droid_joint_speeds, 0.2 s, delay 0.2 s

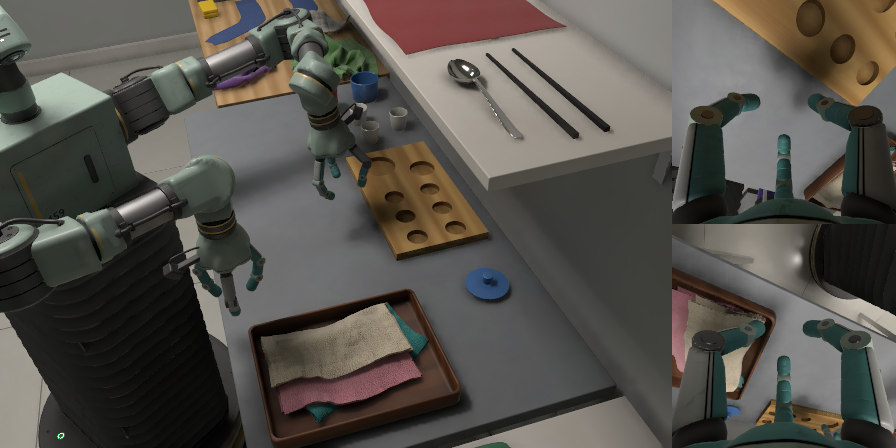R joints 105 4 -94 89 -109 105 90, 461 60 114, 0 0 -100, -76 64 0, 50, tips 0 -33 147, 29 16 146, -29 17 146. L joints 118 74 -108 120 -127 116 35, 403 418 108, 11 12 -99, 86 49 15, 62, tips 0 39 147, 34 -19 147, -34 -19 147. Torso joints 242. Base. Camera 1114 -368 899, -52 55 -65, 76 64 -6

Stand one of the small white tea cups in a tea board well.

[0.00, 0.00, 0.00, 0.00, 0.00, 0.00, 0.00, 0.64, 0.000, 0.000, 0.000, 0.000, 0.000, 0.000, 0.000, 0.000, 0.000, 0.13, 0.52, 0.09, 0.06, -0.37, 0.45, -0.26, 0.56, 0.000, 0.000, 0.000, 0.000, 0.000, 0.000, 0.000, 0.000, 0.000, 0.000, 0.000, 0.000, 0.00]
